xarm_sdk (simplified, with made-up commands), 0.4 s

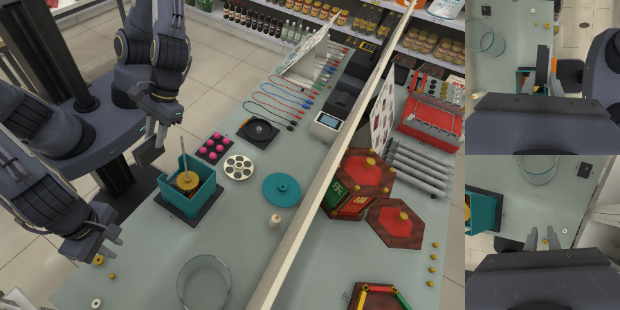R 466 -299 253, 20 6 -98, 33 -94 0, 20. L 381 -53 347, -3 -43 -90, -100 7 0, 28. Base. Camera 760 -321 865, -28 53 -80, 84 54 7
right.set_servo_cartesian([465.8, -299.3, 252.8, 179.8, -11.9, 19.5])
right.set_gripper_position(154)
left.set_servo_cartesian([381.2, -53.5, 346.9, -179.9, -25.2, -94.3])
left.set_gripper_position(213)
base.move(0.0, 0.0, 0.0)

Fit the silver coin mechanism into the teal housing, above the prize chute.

right.set_servo_cartesian([465.7, -299.1, 253.0, 179.8, -11.9, 19.4])
left.set_servo_cartesian([366.1, 20.3, 317.1, -180.0, -24.9, -91.3])
left.set_gripper_position(0)
